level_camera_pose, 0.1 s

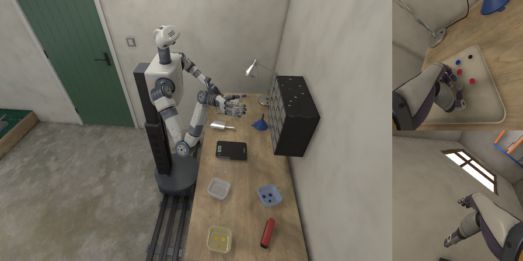R 187 572 791, 97 -16 -18, -21 -16 -96, 96, tips 15 -12 123, 21 106 124, 4 106 125, -13 107 122, -28 104 102. L 200 1177 1546, 0 100 0, -99 0 -12, 18, tips 17 -24 106, 17 -70 107, 6 -43 75, -10 -40 66, -21 -39 60. Base. Camera 1188, -3 68 73, 100 5 0
R547643448597484482479484404096t500500500i500500500m500500500r500500500l500500500 L550794636500600500401500488018t500500500i500500500m500500500r500500500l500500500 B500500500

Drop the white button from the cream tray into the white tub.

L550796637501600500401501488018i499501500
